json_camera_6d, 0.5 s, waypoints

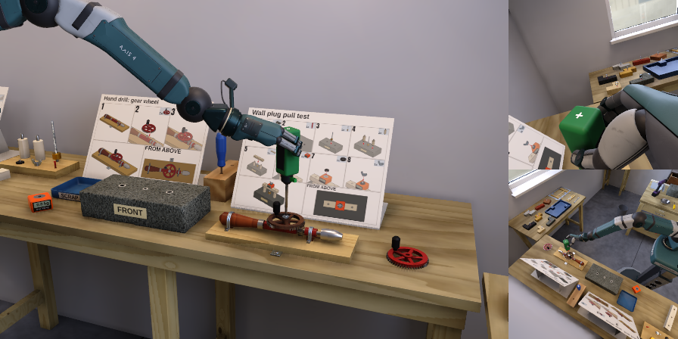R 78 -54 1144, 59 35 73, 70 24 -67, 36, tips 17 20 124, 22 72 125, 5 71 125. Base. Camera 557, 0 -95 -32
{"arm": {"position": [0.078, -0.054, 1.144], "rotation": [0.408, -0.907, 0.103, 0.701, 0.239, -0.672], "gripper": 0.036, "thumb": [0.017, 0.020, 0.124], "index": [0.022, 0.072, 0.125], "middle": [0.005, 0.071, 0.125]}, "base": [0.000, 0.000, 0.000]}

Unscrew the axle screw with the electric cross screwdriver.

{"arm": {"position": [0.078, -0.049, 1.146], "rotation": [0.413, -0.904, 0.110, 0.704, 0.241, -0.668], "gripper": 0.021, "thumb": [0.015, 0.053, 0.113], "index": [0.020, 0.051, 0.119], "middle": [0.005, 0.059, 0.121]}, "base": [0.000, 0.000, 0.000]}
